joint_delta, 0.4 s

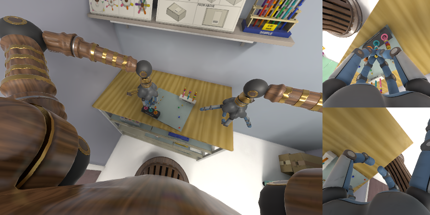R joints 71 95 -107 132 82 -74 -106, 494 -320 990, 0 0 -100, -98 22 0, 18, tips 0 -19 163, 146 0 157, 0 19 163, -146 0 158. L joints 49 102 -110 129 87 -67 -23, 519 180 996, 0 0 -100, 20 98 0, 8, tips 0 14 178, 13 0 179, 0 -14 178, -14 1 179. Torso joints 387. Base. Camera 105 13 1618, 53 11 -84, 19 -98 0

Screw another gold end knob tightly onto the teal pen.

Rt500500500i500500500m500500500r501500501 L496510494503500509064492t500496498i491500495m500507496r508499496 B500500500
